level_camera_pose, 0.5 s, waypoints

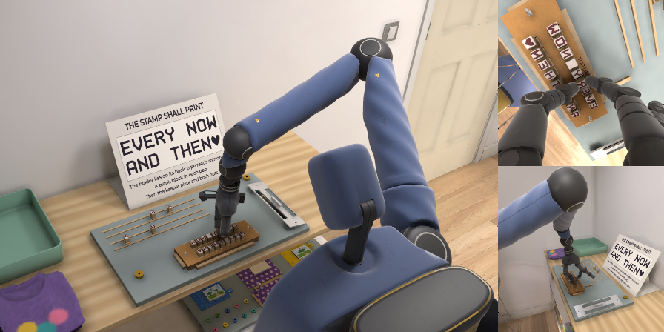R -7 1236 1336, -7 99 10, -7 -10 99, 64, tips 0 -15 176, 15 17 179, -15 126 155. Base. Camera 1310, 4 60 80, 100 -6 0
R498809584493599510493490599064t500500500i500500500m500500500 B500500500

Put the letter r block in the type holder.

R498810584493599510493490599049t500505498i500493497
